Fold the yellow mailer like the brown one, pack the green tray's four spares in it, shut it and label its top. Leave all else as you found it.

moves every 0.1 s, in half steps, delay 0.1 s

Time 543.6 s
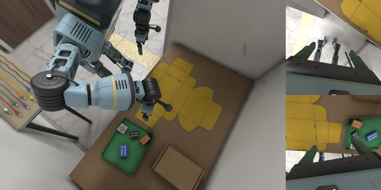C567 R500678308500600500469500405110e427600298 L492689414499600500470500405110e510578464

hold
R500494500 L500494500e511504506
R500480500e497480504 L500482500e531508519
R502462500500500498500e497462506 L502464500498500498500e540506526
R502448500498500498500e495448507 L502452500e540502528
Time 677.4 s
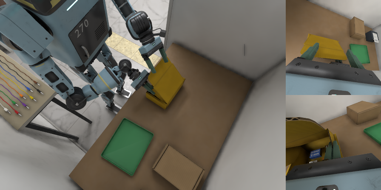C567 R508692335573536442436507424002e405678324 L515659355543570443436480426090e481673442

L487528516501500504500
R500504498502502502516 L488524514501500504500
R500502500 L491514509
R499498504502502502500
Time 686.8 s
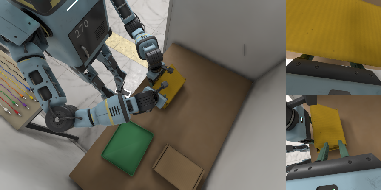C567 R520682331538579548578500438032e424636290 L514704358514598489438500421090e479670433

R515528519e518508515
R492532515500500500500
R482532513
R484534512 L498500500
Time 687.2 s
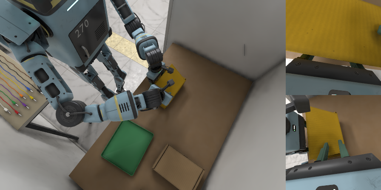C567 R522687335539579548578500438031e426637291 L514704358514598489438500421090e479670433

R489530508 L498488502
L495474503
L491462507498500498500
L488462510495500493500
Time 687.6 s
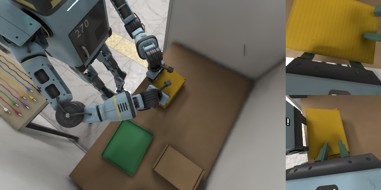C567 R521690337538579548578500438032e425639292 L513701359514598489438500421090e479670433

L484462514490500488500
R498504502 L483464518488500484486
R495514503 L500472524490500486500
R493526505 L520480527492500489476
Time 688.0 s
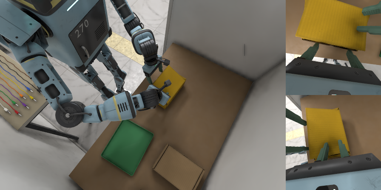C567 R520691337538579548578500438032e425639292 L510692362523596482438500422080e478674439

R493534505 L532484529491498491500e516504539
R496530501 L532484529491500491486
R498528500 L532484529493500491500
R500526500 L528486529493500491500
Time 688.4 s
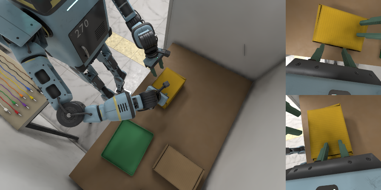C567 R519697338538579548579500438032e424642293 L516688369530592476438499422050e481674447

R500516498 L520492517
R500510498 L507498505
hold
hold
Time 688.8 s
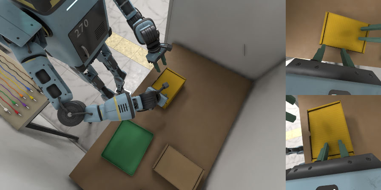C567 R519698338539579548579499438031e424643294 L519687372533591474438500421050e482675450

hold
hold
L502502498
L505502497
hold
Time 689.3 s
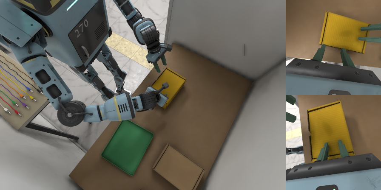C567 R519698338539578548579499438031e424643294 L519687371533591474438500421050e482675449

hold
L500500500
R500506498 L502500500500500500497
R497486493496502499500 L506500499
R490464484492506499500 L510500500500500500497
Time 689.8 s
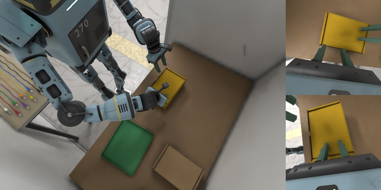C567 R519698337539579547578499438032e423642293 L520687371533591474438500421047e482675449

R468450471483512495500 L512498500
R442456459473516492500 L512500500500500500497
R440472442469516491500 L512500500
R455482426469516489500e443470463 L512500500500500500497
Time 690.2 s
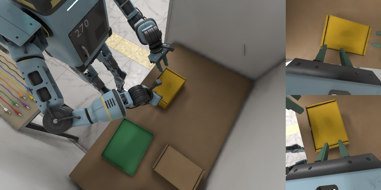C567 R509689328547583529571483432032e412636283 L522686371533591474438500422042e483674449

R464492418469518491500 L512500500
R467496414469518491500 L512500500502500500497
R467494412469518491500 L512498500
R467494412469518491500 L512500500500500500497
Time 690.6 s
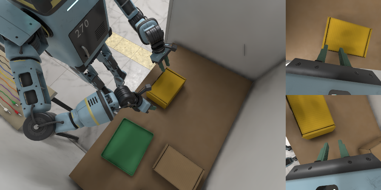C567 R502687310556583502560462429032e401632278 L525686371533591474438500422036e485673449

R469494412467516491500 L512500500
R469494412467516489500 L512500500500500502497
R467492412467518489500 L512500500
R465494412469518491500 L512500500500500500497
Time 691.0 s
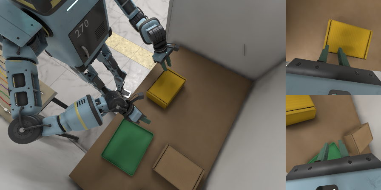C567 R495685291560576476547441434032e391630276 L528686371532591474438499422030e486672448

R466500408469518491500e462492494 L512500500
R463510399469518491500 L512500500500500500497
R463514395467518491500 L512500500
R461516395469516491500 L512500500502500500497
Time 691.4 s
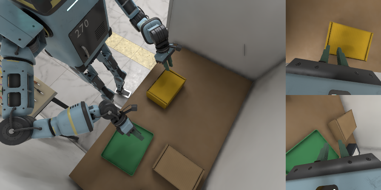C567 R488687270560563451534424444032e383630275 L530686371532591474438499422024e487671448

R461516395469516489500 L512500500
R461514395469518489503 L512500500500500500497
R459514397467518491500 L512500500
R459514397469516491500e493512505 L512500500500500500497
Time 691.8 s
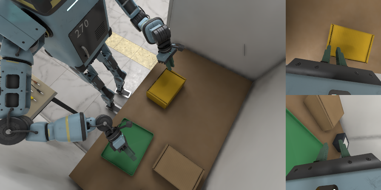C567 R479690247557545431522411460035e378633276 L533686371532591474438500422018e488670448

R461520399471516492500e501516506 L512498500
R463526401473516492500e509524509 L512500500
R464534405475514492500e514532512 L512502500
R467532412479512493500e520532513 L512500500
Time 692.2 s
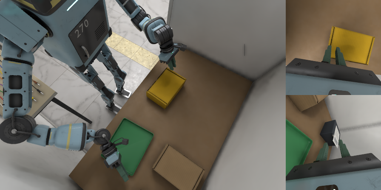C567 R471695226551526418513404477035e379637278 L536686371532591475438500422015e489669447

R478522446486506496500
R493506483 L502498500500502500497
hold
hold
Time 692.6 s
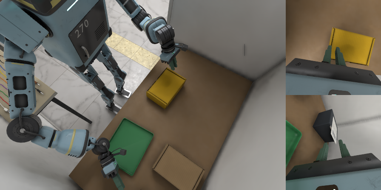C567 R468698219549520415510402483035e381640279 L537686371532591474437500422012e490669447

hold
hold
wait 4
R514504476
R527506456502500500496
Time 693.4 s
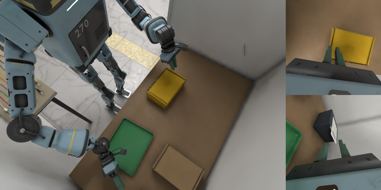C567 R469698219549521415511402482035e383641280 L537686371532591474437500422012e490669447

R530506452 L500500500
R525506457500500500495
R522506463
R517504470
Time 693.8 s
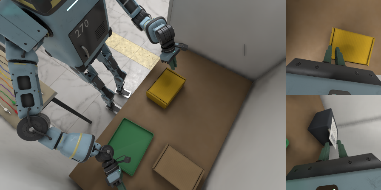C567 R475699208549521415510402482026e391643282 L537685371532591474437500422012e490669447

R509504483
hold
R500500500
R500498500500500500474
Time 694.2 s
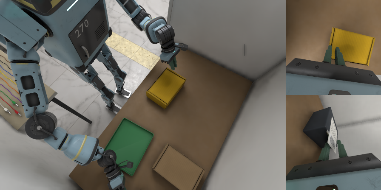C567 R476700205549521416510402482026e394644282 L536685371532591474437500422012e490669447

R500500500
hold
hold
hold
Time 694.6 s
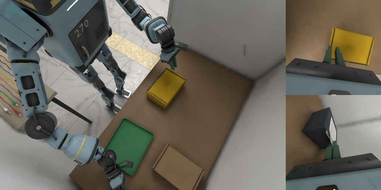C567 R477699205549520415511402483001e394644282 L536685371532591474437500422012e490669447

hold
hold
R495492503
R489480508
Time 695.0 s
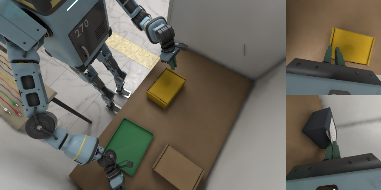C567 R476699206549520415511402484000e393644282 L537686371532591474437500422012e490669447

R478468513
R471466518
R462462523
R459462530
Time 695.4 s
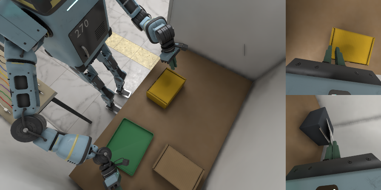C567 R470691209549521415510402482000e383638278 L536685371532591474437500422012e490669447

R470468548500496500500
R491476569500490500500e461470492
R517484590500484500500e477480494
R535490600500480500500e490492498
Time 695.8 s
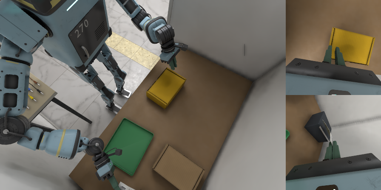C567 R468686223555521419512402483000e373632277 L536685371532591474437500422012e490669447

R542496608500478500500
R544492608500476500500
R544496610500476502500
R544494608500476502500
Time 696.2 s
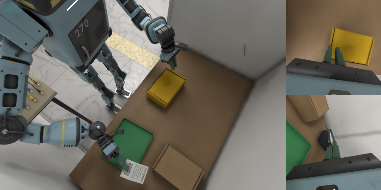C567 R477684247567522429515402485000e374633277 L536686371532591474437500422012e490669447

R548498609500470500500
R552500609500464500500e516508500
R552500609502462502500e520506501
R552498607502462502500e522508501
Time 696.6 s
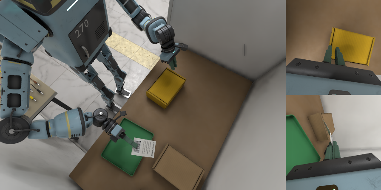C567 R487684270582523448520403489000e377635278 L536686371532591474437500422012e490669447

R552498609500462500500e526512504
R552504611500462502500
R550498609500462502500
R548500609502460502500
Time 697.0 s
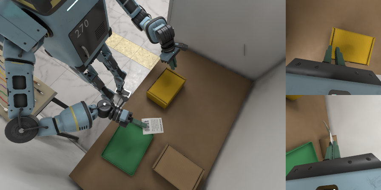C567 R498684294593524472523403494000e383638279 L537685371532591474437500422012e490669447

R548502607502460500500e542512506
R549504601500462500500e547510507
R548504598500462502500
R546504596500460502500
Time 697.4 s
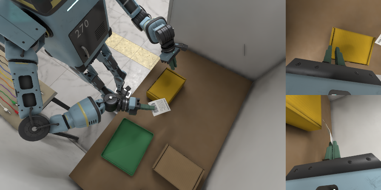C567 R508684316597524500524403501000e393641281 L537685371532591474437500422012e490669447

R544506594502460502500
R544506594502460502500
R544504596500460502500
R541504589500464502500
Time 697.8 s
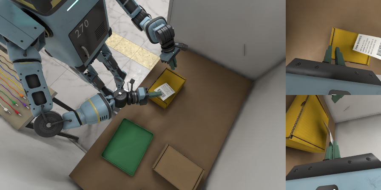C567 R518685337592525529524403508000e404644285 L536685371532591474437500422012e490669447

R524502554500478502500
R507500519500492500500
hold
hold
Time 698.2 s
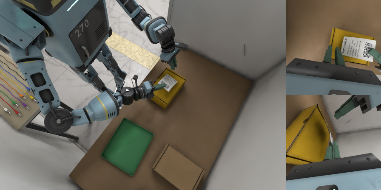C567 R521686344589526538524403510000e409645287 L536685371532591474437500422012e490669447

hold
hold
R500514500 L497508477505498507500
R498530502500498500500 L495514455508498511500
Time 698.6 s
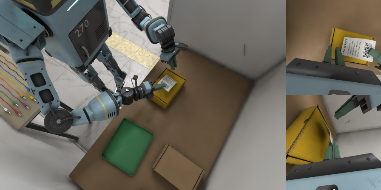C567 R521686344589526538523403510000e409646287 L536686370530592476438500422012e490668445

R494536501 L493516442510500514500
R494532497 L492516446510500512500
R497528495 L488526458509500507500
R495526495 L486538470503500505500
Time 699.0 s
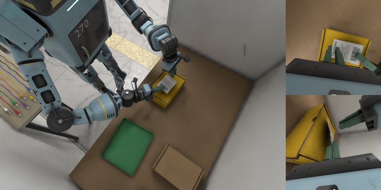C567 R520694344589526539524403510000e405654292 L535690358522596483438500422012e491662433

R496516497 L490540484
L497534493500500500500
L500532500
R500500500502500500513 L500528500
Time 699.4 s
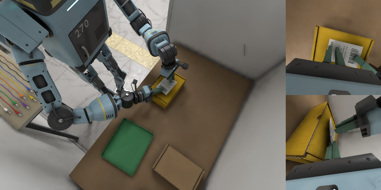C567 R520696343589526539523403511000e404656293 L533698356521596483438500421012e488664432

R500496500 L500518500
R496492497
R486488484
R477488468
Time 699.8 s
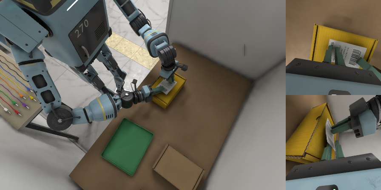C567 R518694342589525539524403510013e403655292 L533700356522596483438500421012e488664432

R470488459
R470486461498500500505 L500504500
R473480464498500502500 L500494500
R477476468499500506506 L496484497
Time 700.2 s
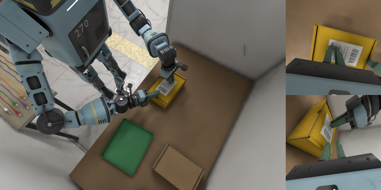C567 R512691334588526538524404511018e395651287 L533700356521596483438500421012e488664432

R478472470497500506500 L480480473
R478472472497500506505 L461488452
R476476470497500506500 L468496461
R476476470497500506505 L488502484
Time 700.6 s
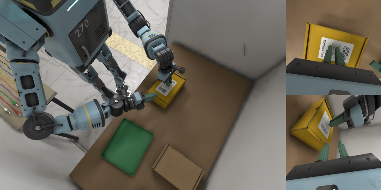C567 R507685327587531538528405512029e393640280 L528697349522596483438500422012e486662427

R478474472499500508500 L500514498
R478474472499500508506 L500524500
R476474470497500506500 L500518502
R478478474497498506500
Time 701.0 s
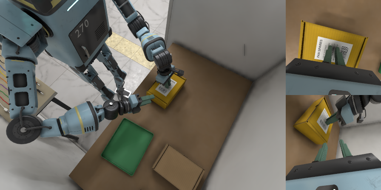C567 R502680321586536537533407514040e389629275 L528700349522596483438500421012e485663427

R489486482 L500494500
R497494493 L497484495
L478482472
L461488452
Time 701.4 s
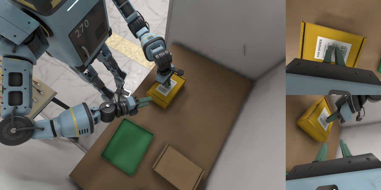C567 R501678319585538537534407515040e388625274 L526698347521596483438500421012e485662425

L468496461
L488502486
L500514500
L502524502
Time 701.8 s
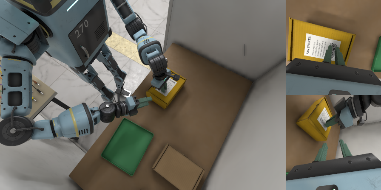C567 R500678319585537537534407515040e388625274 L522698342521596483438500421012e483660421

L502518500
L500508500
hold
hold
L500486500
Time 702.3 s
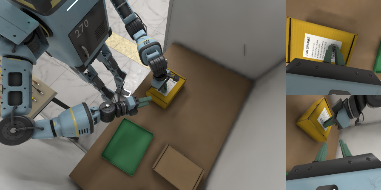C567 R500678319585537537534407515040e388625274 L522700342522596483438500421012e482661421

L502468502
L509448507
L513444520500500500508
L511446536496500497500
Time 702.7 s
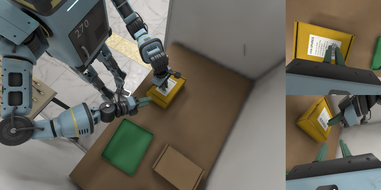C567 R500678319585537537534407515040e388625274 L524691344522596483438500422012e485659422

L505450549493500493521e515518545
L500454565492500489500
L495452574490500486514
L492460580488500484500
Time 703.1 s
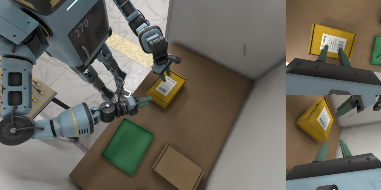C567 R500678319585537537534407515040e388625274 L524680357529593477438500422047e487665434

L492462582486500484513
R500500500 L491468584488500484500
L492472580488500484500
L496482552
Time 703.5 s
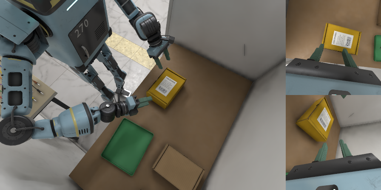C567 R500678319585537537534407515040e388625274 L521672374540586468438500422060e486672450

hold
hold
hold
hold
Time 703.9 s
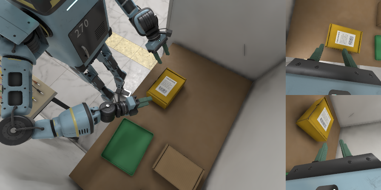C567 R500678319585537537534407515040e388625274 L521671376541585467438500422060e485673452

hold
hold
hold
hold
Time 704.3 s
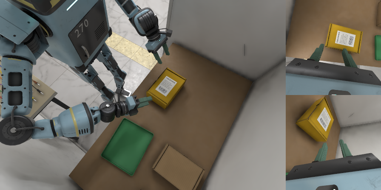C567 R500678319585537537534407515040e388625274 L521671377541585467438500422060e485673452

hold
hold
hold
hold
